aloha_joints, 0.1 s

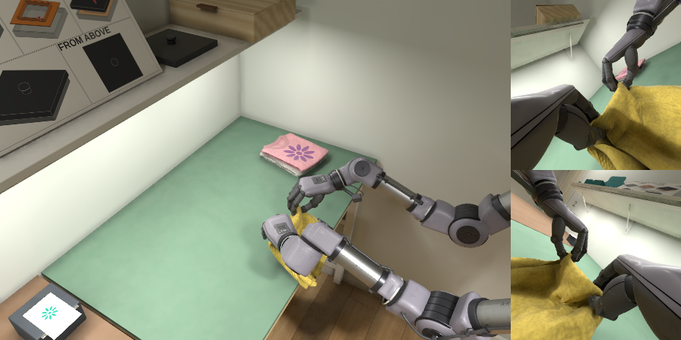R joints 29 -10 81 33 -59 -44, 672 -60 87, 35 31 -89, 67 58 47, 1, tips 16 42 122, 21 58 125, 5 58 125, -11 53 122, -30 54 109. L joints 29 -10 80 34 -60 -46, 672 56 86, 34 -32 -88, -65 60 -47, 2, tips 15 -38 124, 21 -55 126, 5 -55 126, -11 -49 122, -28 -49 109. Torso joints 494. Base. Camera 326 778 938, 40 -68 -61, -86 -51 1
[0.508, -0.180, 1.400, 0.590, -1.044, -0.799, 0.02, 0.015, -0.038, 0.124, 0.021, -0.055, 0.126, 0.005, -0.055, 0.126, -0.011, -0.049, 0.122, -0.028, -0.049, 0.109, 0.500, -0.181, 1.414, 0.569, -1.037, -0.768, 0.01, 0.016, 0.042, 0.122, 0.021, 0.058, 0.125, 0.005, 0.058, 0.125, -0.011, 0.053, 0.122, -0.030, 0.054, 0.109, 0.494, 0.000, 0.000, 0.000]

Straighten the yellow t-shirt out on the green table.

[0.566, -0.186, 1.295, 0.539, -1.035, -0.784, 0.00, 0.018, -0.067, 0.111, 0.020, -0.039, 0.119, 0.005, -0.046, 0.122, -0.011, -0.048, 0.122, -0.029, -0.049, 0.109, 0.555, -0.186, 1.315, 0.521, -1.031, -0.761, 0.00, 0.019, 0.064, 0.112, 0.020, 0.042, 0.118, 0.005, 0.051, 0.121, -0.011, 0.053, 0.122, -0.030, 0.055, 0.109, 0.494, 0.000, 0.000, 0.000]
